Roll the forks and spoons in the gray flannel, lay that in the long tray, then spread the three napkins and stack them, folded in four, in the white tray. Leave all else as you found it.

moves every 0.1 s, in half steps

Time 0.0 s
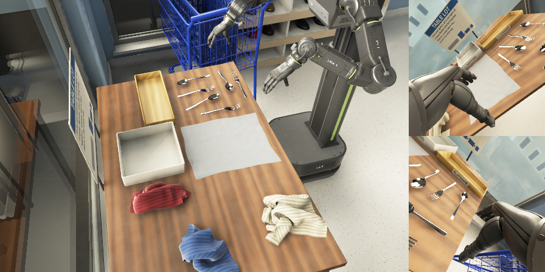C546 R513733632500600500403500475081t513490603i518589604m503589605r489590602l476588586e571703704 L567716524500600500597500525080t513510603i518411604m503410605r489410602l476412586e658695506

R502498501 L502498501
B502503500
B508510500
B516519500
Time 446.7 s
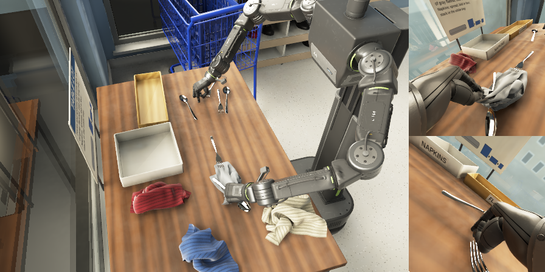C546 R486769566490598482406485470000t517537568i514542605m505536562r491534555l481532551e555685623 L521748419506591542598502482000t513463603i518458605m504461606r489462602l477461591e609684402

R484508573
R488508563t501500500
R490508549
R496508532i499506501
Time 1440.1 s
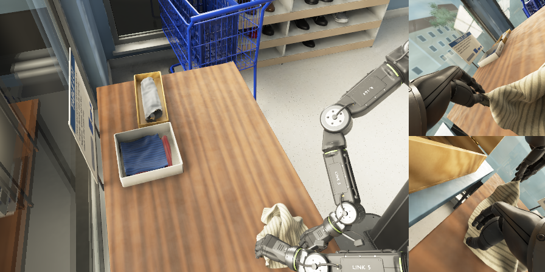C546 R583768371498600499406498467023t512517604i518552605m503554605r489552602l477552591e603691448 L538739363465590525574543448000t511468605i520460605m502460606r489462602l476460592e628667325

Rt500506500i500495500m500495500r500495500l500496500
Rt500506500i500495500m500495500r500495500l500495500
Rt501507500i500495500m500495500r500495500l500495500
Rt501507500i500495500m500495500r500495500l500495500
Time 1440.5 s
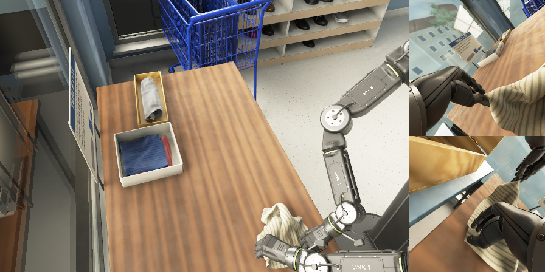C546 R583768371498600499406498467013t512521605i518547605m503548605r489546602l476546592e603691448 L538739363465590524574543448000t511468605i520460605m502460606r489462602l476460592e628667325

Rt501507500i500495500m500495500r500495500l500495500
Rt501507499i500494499m500495500r500495500l501495500
Rt500508500i500494499m500495500r500494500l501496500
Rt500507500i500495499m500495500
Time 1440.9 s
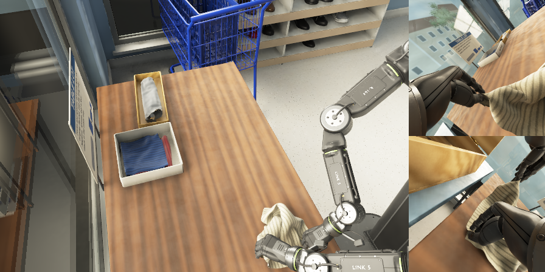C546 R582768371498600499406498467001t512528605i518541605m503542605r489540603l477541592e603691448 L538739363465590525574543448000t511468605i520460605m502460606r489462602l476460592e628667325

R501502503t500506500m500495500
Ri500499500m500499500l500499500
R501502504t502516495i499493497m501496498
Rt503527489i498487494m501493496
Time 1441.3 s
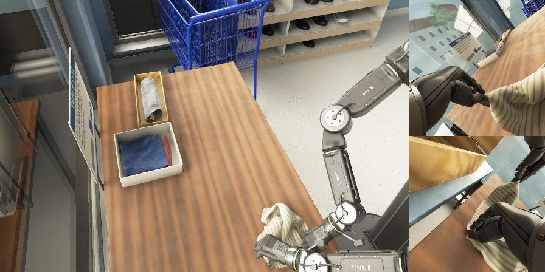C546 R582768371498600499406498467000t512530605i518541605m504540606r489538602l477540592e603690448 L538740363465591525574543448000t511468605i520460605m502460606r489462602l476460592e628667325

Rt504533483i497483491m501490494
R501500503t504532484
Rm501491495
hold
Rm502491495
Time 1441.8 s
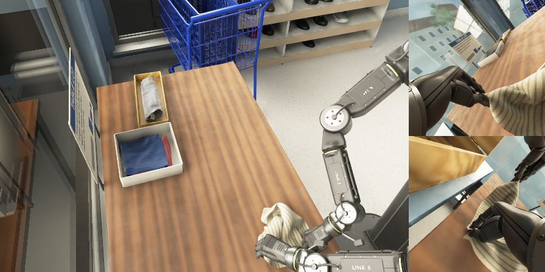C546 R582768371498600499406498467000t513532605i519541605m502539605r489538602l477540592e603691448 L538739363465590525574543448000t511468605i520460605m502460606r489462602l476460592e628667325

hold
hold
R501498503t504529486i497483492
R501496503t503527487i497485493m502492496
R501490503t503526488
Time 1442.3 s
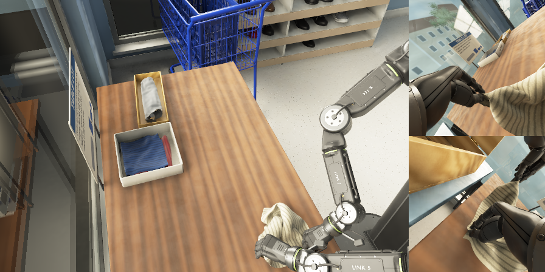C546 R582768371498600499406498467000t512532605i518541605m503539605r489538602l477540592e603690448 L538739363465590525574543448000t511468605i520460605m502460606r489462602l476460592e628667325

R501484503t503525489i498486493
R501476503m498492496
R501472503t502524490i498487494
R501470503t502523490
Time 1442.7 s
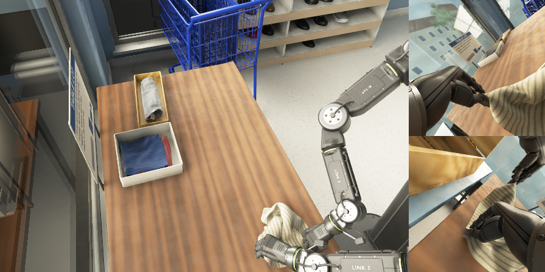C546 R582765372498600499406498467000t513532605i518541605m504540606r489538602l477540592e602689449 L538740363465590525574543448000t511468605i520460605m502460606r489462602l476460592e628667325

R501470503m501493496
R501470503
R501470503
R501472503t502522491
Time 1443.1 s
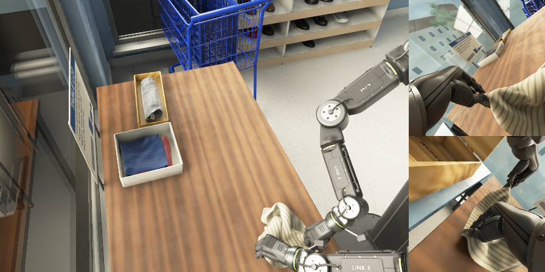C546 R582760372498600499406498467000t513532605i518542605m502539606r489538602l477540592e600687450 L538740363465590525574543448000t511468605i520460605m502460606r489462602l476460592e628667325

R502476501
R502482501
R502488501
R501492503
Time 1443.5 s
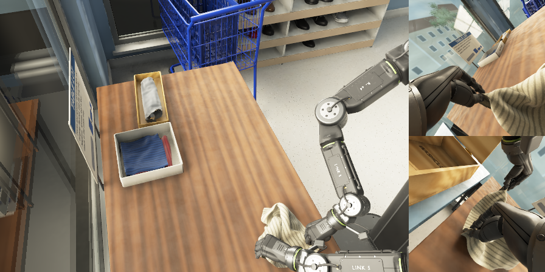C546 R582757372498600499406498467000t513532605i518542605m502539606r489538602l477540592e599686451 L538740363465590525574543448000t511468605i520460605m502460606r489462602l476460592e628667325

hold
hold
hold
R501492504 L501494503
R501486509499496502500e491486510 L499488502500498500500
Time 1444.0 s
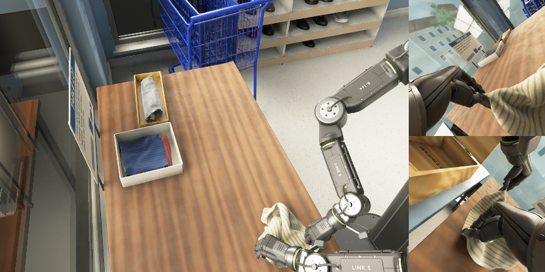C546 R582756372498600499406498467000t513532605i518542605m502539606r489538602l477540592e599686451 L538739363465590525574543448000t511468605i520460605m502460606r489462602l476460592e628667325

R501472517497494503500e482480522 L499478502500496500500
R498460525496490507500e476474534 L497470503500494500500
R498446533495488509500e472470548 L495460503501492503500
R496436539495484509500e469466555 L492454504501492503500
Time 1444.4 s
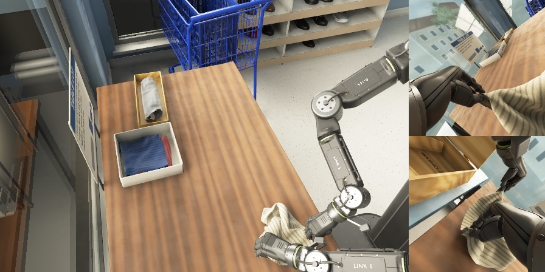C546 R582750375495600497408494462000t513532605i518542605m502539606r489538602l477540592e595682456 L537735363464590524575543450000t511468605i520460605m502460606r489462602l476460592e629665324

R497432541495484509500e470462560 L493450502501490503500
R494430542495482509500e471460562 L493450502501490503500
R494430542494482511500e476458561 L491448501501490503500
R497430541494482511500e479458563 L491450501501490503500
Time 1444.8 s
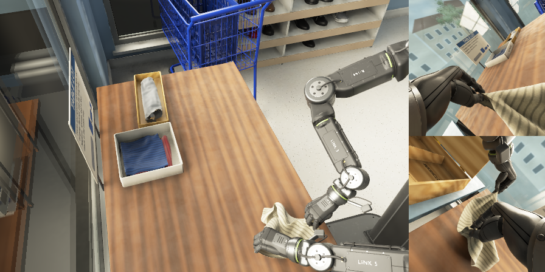C546 R581739381490599493412488454000t512532605i518542605m502539606r489538602l477540592e591676466 L535727362462590522577544455000t511468605i520460605m502460606r489462602l476460592e630661321

R497430541494484511500e482456561 L492448504501490503500
R497432541495484509500e485456558 L493450502501490503500
R497432541495484509500 L493448502501490503500
R497432541495484509500 L493450502501490503500
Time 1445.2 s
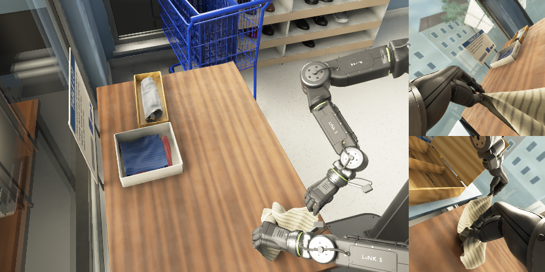C546 R580727388485598489418481446000t512532605i518541605m502538606r489538602l477540592e588668477 L533719362459589520579545459000t511468605i520460605m502460606r489462602l476460592e632658318

R495432540492482510500 L493450502501490503500
R495434540492484510500 L494452500501490503500
R494438538493484508500e503460562 L496452501501490504500
R494442536493486508500e504458558 L498454499501490504500
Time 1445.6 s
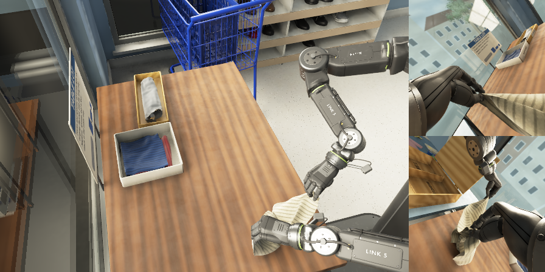C546 R579718393481597484424475440000t512532605i518541605m502538606r489538602l477540592e588662488 L532712362457589519581547464000t511468605i520460605m502460606r489462602l476460592e633656317

R494448532494486506500 L500456500503492505500
R494450532494486506500 L501456498503492505500
R492450531492486506500 L503456499503492505500
R494452532492486506500 L503458499501492504500
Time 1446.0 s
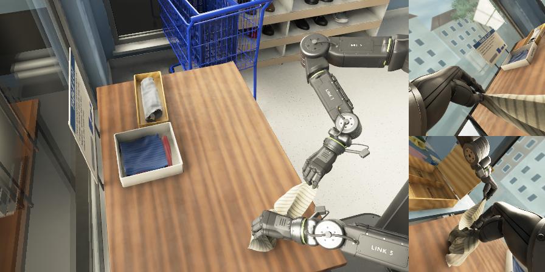C546 R577708399478595478431469434000t512532605i518541605m502538606r489538602l477540592e590656497 L531704362454587517581549469000t511468605i520460605m502460606r489462602l476460592e635656315

R492452531492486506500 L503458497501492504500
R494452532492486506500 L501458498501492504500
R492452531491486508500 L501458498503490505500
R492452531491486508500e525470552 L501456498503490505500
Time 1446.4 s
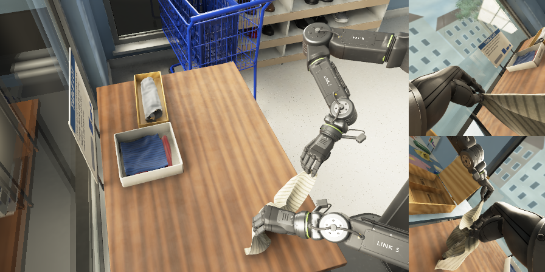C546 R576700404477593472438463431000t512532605i518541605m502538606r489538602l477540592e593652507 L531697361451586516582551473000t511468605i520460605m502460606r489462602l476460592e636655313

R492452531491486508500 L503458497503490505500
R494452532492486506500 L503458497501492504500
R494452532494486506500 L503458497501492504500
R492450531494486506500 L503458499500492506500
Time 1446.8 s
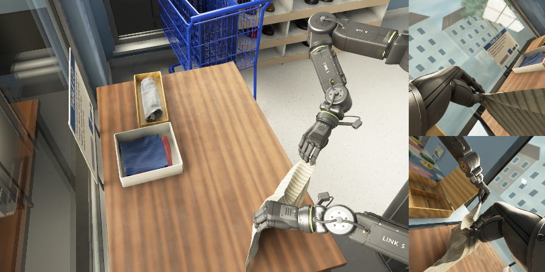C546 R574692409476591465445458428000t512532605i518541605m502538606r489538602l477540592e598647515 L531690361448584514582554478000t511468605i520460605m502460606r489462602l476460592e637655312

R492452531492486506500 L501456498500492506500
R492452531492486506500 L501458498501492504500
R493456529492488506500 L501460496503492505500
R496460526494488506500 L503466497501492504500
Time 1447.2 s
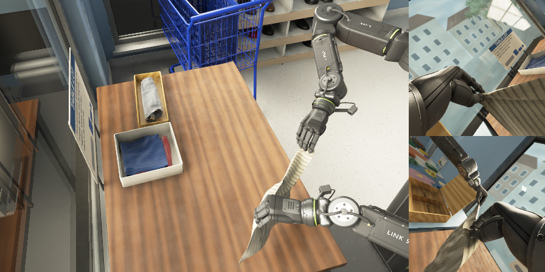C546 R573684414475588460453453426000t512532605i518541605m502538606r489538602l477540592e604643523 L531683360445583511581556482000t511468605i520460605m502460606r489462602l476460592e638654312

R496470520494492504500 L503474499
R498478512497494503500 L503482499501496503500
R500488506
L503494499
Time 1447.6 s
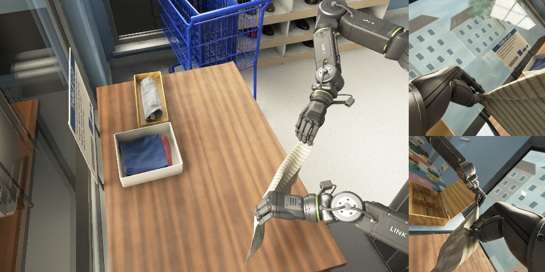C546 R572680416475587457457450425000t512531605i518541605m502538606r489538602l477540592e607641526 L531680360444582511581557485000t511468605i520460605m502460606r489462602l476460592e638653312

hold
hold
hold
hold
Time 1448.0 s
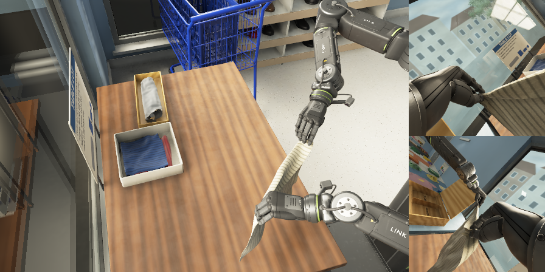C546 R572680417475587457457450425000t512531605i518541605m502538606r489538602l477540592e607641526 L531680360444582511580557485000t511468605i520460605m502460606r489462602l476460592e638653311

R504498499 L503498499
L503498497
R503498497
hold
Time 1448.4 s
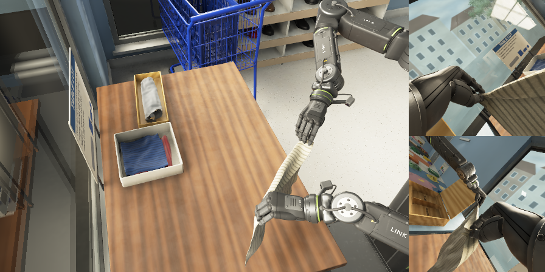C546 R572680416475587457457450425000t512531605i518541605m502538606r489538602l477540592e607641526 L531679359444582511580557485000t511468605i520460605m502460606r489462602l476460592e638653311

R503500499
hold
hold
hold
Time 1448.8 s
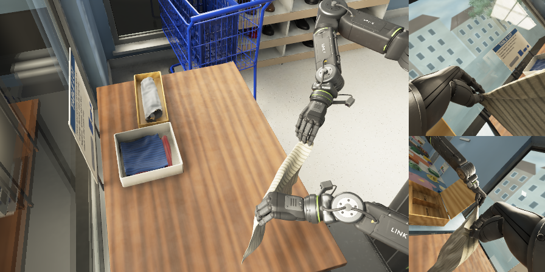C546 R572680416475587457457450425000t512531605i518541605m502538606r489538602l477540592e607641526 L531679359444582511580557485000t511468605i520460605m502460606r489462602l476460592e638653311

hold
hold
hold
hold
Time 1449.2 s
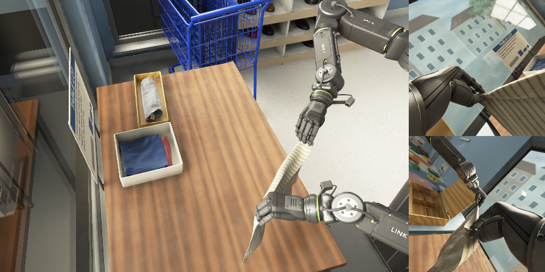C546 R572680416475587457457450425000t512531605i518541605m502538606r489538602l477540592e607641526 L531679359444582511580557485000t511468605i520460605m502460606r489462602l476460592e638653311

hold
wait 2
B503497494
B508492484
B515485471
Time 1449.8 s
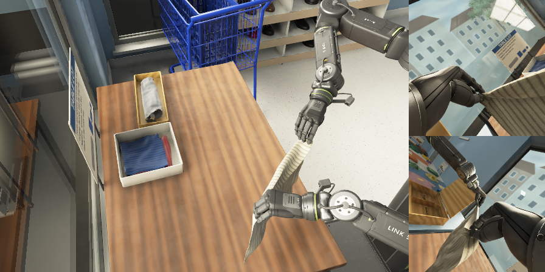C546 R571679419474587457456450425000t512531605i518541605m502538606r489538602l477540592e607641528 L529679363443582512580558484000t511468605i520460605m502460606r489462602l476460592e634653313

B522478459
B528471447
L498500510498500500500 B532466437
B535462429
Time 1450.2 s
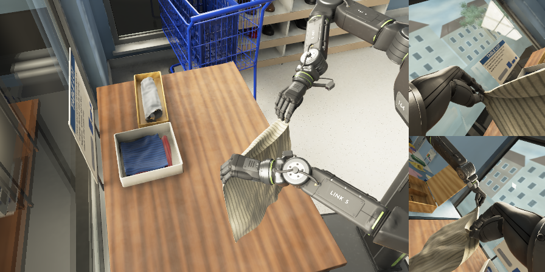C546 R557680445469587461445450433000t512531605i518541605m502538606r489538602l477540592e610641548 L508680395446582520577557472000t511468605i520460605m502460606r489462602l476460592e606653331

B537458424
B539456421
B540456419
B540456420
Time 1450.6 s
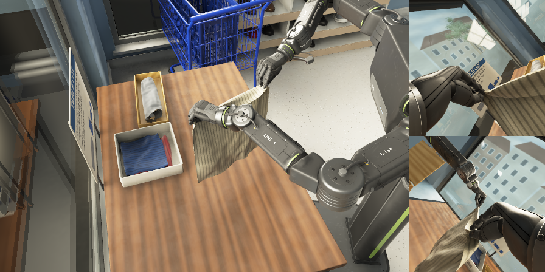C546 R546680488461587469432450446000t512531605i518541605m502538606r489538602l477540592e620641576 L487679451452582531569557456000t511468605i520460605m502460606r489462602l476460592e568653366

B538458423
B535461429
B532465436
B528470445
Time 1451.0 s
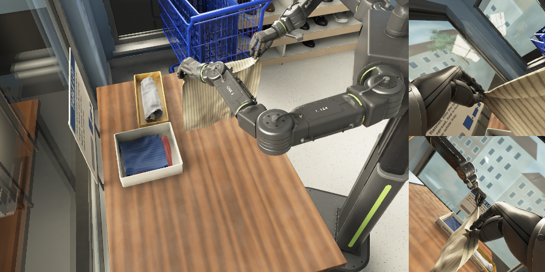C546 R544680530455587478422450462000t512531605i518541605m502538606r489538602l477540592e635641601 L479680506459582540558557442000t511468605i520460605m502460606r489462602l476460592e541653405

B522477456
B516484468
B510490481
hold
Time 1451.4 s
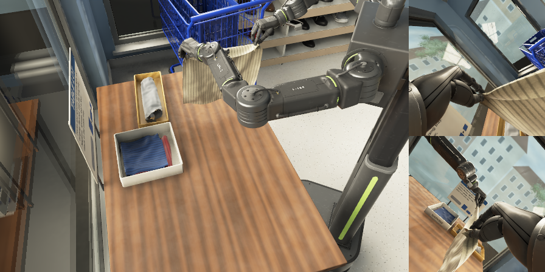C546 R547680550453587482419450470000t513531605i518541605m502538606r489538602l477540592e644641611 L479680533463582544552557437000t511468605i520460605m502460606r489462602l476460592e531653426

hold
hold
hold
hold
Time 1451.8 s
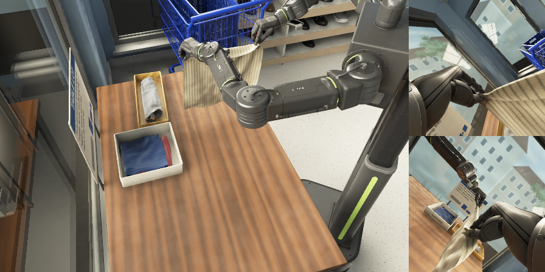C546 R547679549453587483419450470000t513531605i518541605m502538606r489538602l477540592e644641611 L479679532463582544552557437000t511468605i520460605m502460606r489462602l476460592e531653426

hold
hold
R500498496 L500498496
R498498494 L495498493500498500500
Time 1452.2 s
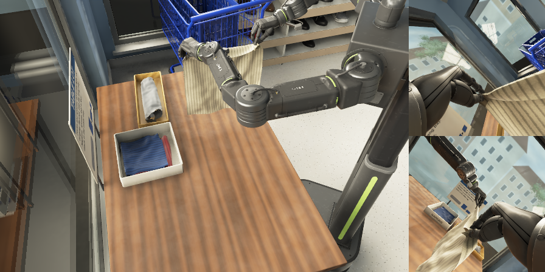C546 R547680550453587482419450470000t513531605i518541605m502538606r489538602l477540592e644641611 L479680532463582544552557437000t511468605i520460605m502460606r489462602l476460592e531653426

R493500494 L491500493
R491500495500498500500 L486500493500496500500
R490500495 L484500493500496500500
R490500495 L484500491500494500500
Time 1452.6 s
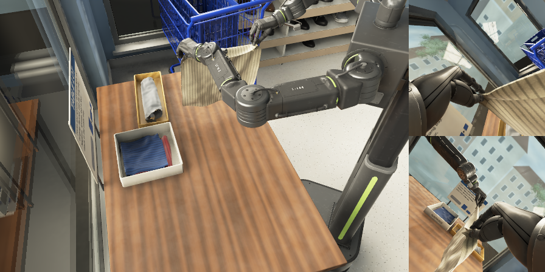C546 R545680549454587482419450469000t513531605i518541605m502538606r489538602l477540592e642641611 L477680531463582543553557438000t511468605i520460605m502460606r489462602l476460592e531653427

R490500495500498500500 L484500491
R489500494 L484500491500494500500
R489500494500498500500 L482500492
R489500494501498502500 L482500492500494500500
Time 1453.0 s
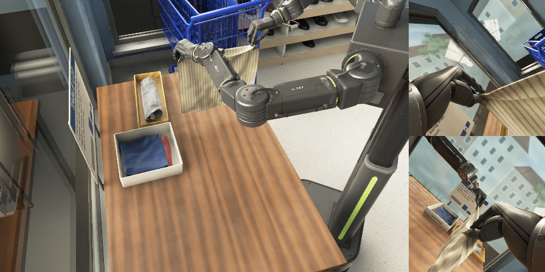C546 R543680548454587482419450468000t513531605i518541605m502539606r489538602l477540592e639641611 L474680530462582542555557439000t511468605i520460605m502460606r489462602l476460592e531653427

R490500495 L482500492
R491500495500498500500 L484500493501496502500
R492500497500498500500 L486500493501496502500
R494500496 L491500493
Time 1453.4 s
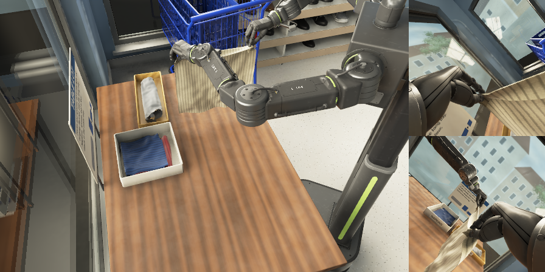C546 R541680548454587481420450467000t513531605i517541605m502539606r489538602l477540592e637641610 L470680529460582541557557441000t511468605i520460605m502460606r489462602l476460592e531654428

L494500496
L497500497500498500500
L499498498
hold
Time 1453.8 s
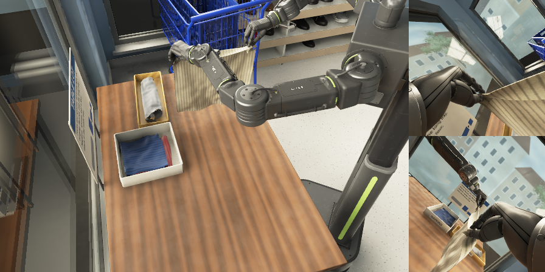C546 R540681547454587481420450467000t513531605i517541605m502539606r489538602l477540592e637641610 L469681529460582541557557441000t511468605i520460605m502460606r489462602l476460592e531654428

hold
hold
hold
hold
